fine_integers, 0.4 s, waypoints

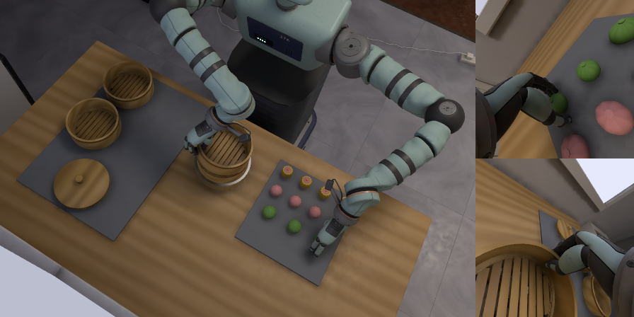R 586 2 930, 1 -3 -100, 77 -63 3, 0, tips 14 33 104, 18 44 104, 5 43 105. L 596 401 820, 0 -1 -100, -100 9 0, 50, tips 13 -8 105, 18 -70 106, 4 -71 105. Base. Camera 1006 289 1916, -41 -17 -89, -50 86 7
58551,158,93045,28107,13287,12,0,1415,3310,10380,1785,4370,10448,456,4262,10458,59647,40059,82037,21203,-23136,82,4993,1287,-811,10485,1771,-7036,10558,351,-7091,10534,0,0,0

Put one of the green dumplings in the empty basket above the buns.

58531,192,92061,28481,13460,-91,0,1949,7009,7882,1518,2019,8955,395,2958,9683,59634,40078,82065,21206,-23134,78,4998,1303,-764,10485,1772,-7005,10557,350,-7062,10538,16,-12,-1
